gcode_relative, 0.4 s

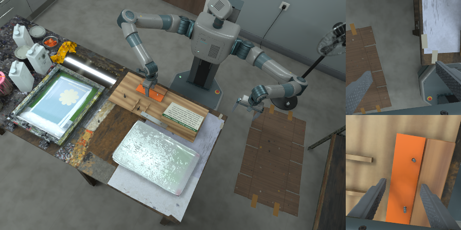R 554 -257 49, 0 0 -100, -100 6 0, 69. L 523 379 186, 0 0 -100, 0 -100 0, 128. Base. Camera 1447 122 1579, -46 -9 -88, -39 91 11

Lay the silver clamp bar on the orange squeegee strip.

T1 G91 G1 X50.6 Y32.3 Z20.4 A-0.2 B-0.3 C-0.5 S47.6
